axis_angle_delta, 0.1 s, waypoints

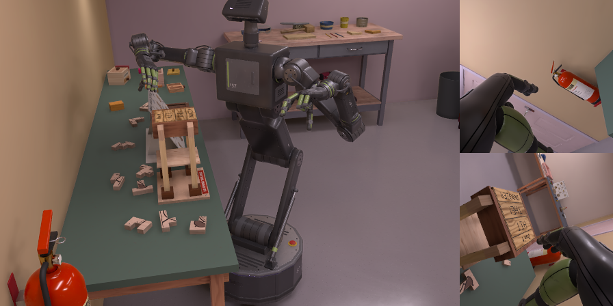R 395 -275 393, 46 4 -88, 30 93 20, 96, tips 15 -12 123, 21 106 124, 4 106 125, -13 107 122, -27 101 104. L 411 388 388, 68 0 -73, -61 55 -57, 96, tips 15 12 123, 24 -102 126, 6 -106 126, -10 -40 66, -21 -39 59. Base. Camera 1683 933 952, -76 -48 -44, -52 85 -3

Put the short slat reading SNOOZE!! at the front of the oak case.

right position: 0.3 -2.7 -0.1; rotation: 0.47 -0.35 -0.81 8.6; thumb: 0.0 0.0 -0.1; index: 0.0 0.0 0.1; middle: 0.0 0.0 0.0; ring: 0.0 0.0 0.0; little: 0.0 0.2 -0.1
left position: 0.1 0.0 0.0; rotation: 0.10 0.26 0.96 0.3; thumb: 0.1 0.0 0.0; index: 0.0 -0.4 -0.2; middle: 0.0 0.0 0.0; little: 0.0 0.0 -0.1
base: 0.0 0.0 0.0
